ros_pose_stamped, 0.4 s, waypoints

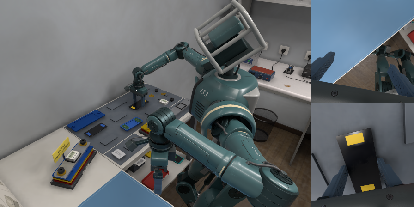R 451 -415 20, 0 -1 -100, 82 -57 0, 60. L 273 370 260, 0 0 -100, 0 -100 0, 110. Base. Camera 254 886 849, 6 -84 -54, -100 -8 2
right_pose: {position: {x: 0.4508, y: -0.4155, z: 0.0195}, orientation: {x: 0.886, y: 0.463, z: -0.002, w: 0.003}}
right_gripper: {position: 0.0604}
left_pose: {position: {x: 0.2735, y: 0.3700, z: 0.2596}, orientation: {x: 1.000, y: 0.000, z: 0.000, w: 0.000}}
left_gripper: {position: 0.1100}
base: {forward: 0.0000, left: 0.0000, turn_left: 0.000}

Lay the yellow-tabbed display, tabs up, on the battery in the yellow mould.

right_pose: {position: {x: 0.4432, y: -0.4032, z: 0.0783}, orientation: {x: 0.887, y: 0.463, z: -0.002, w: 0.003}}
right_gripper: {position: 0.0562}
